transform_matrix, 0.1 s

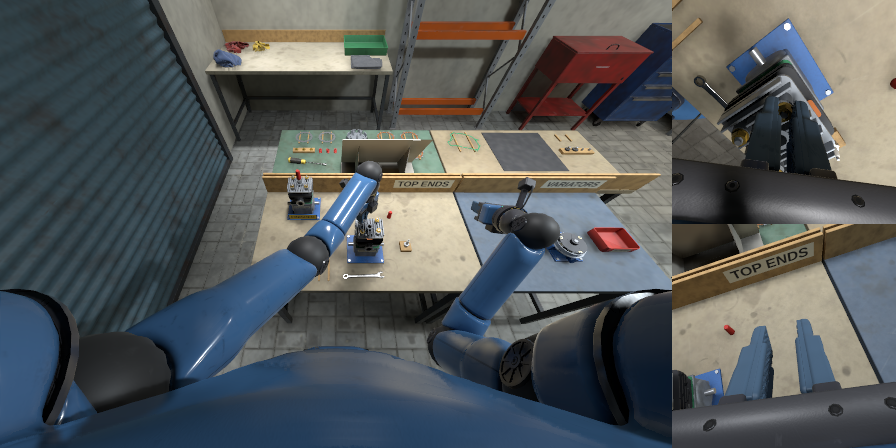R 521 -436 378, 78 -12 -62, -16 -99 0, 24. L 601 -99 212, 0 0 -100, 70 -71 0, 12. Base. Head 0 56. Camera 101 0 907, 56 0 -83, 0 -100 0
right matrix: 0.612 -0.156 0.775 0.521 -0.098 -0.988 -0.121 -0.436 0.785 -0.002 -0.620 0.378; gripper: 0.024
left matrix: 0.714 0.700 0.001 0.601 0.700 -0.714 0.004 -0.099 0.003 -0.002 -1.000 0.212; gripper: 0.012
base: 0.000 0.000 0.000
head: 0.000 0.977

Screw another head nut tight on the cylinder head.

right matrix: 0.612 -0.156 0.775 0.521 -0.099 -0.988 -0.121 -0.437 0.785 -0.003 -0.620 0.378
left matrix: 0.961 0.275 0.003 0.602 0.275 -0.961 0.003 -0.099 0.003 -0.002 -1.000 0.212; gripper: 0.009
head: -0.001 0.976
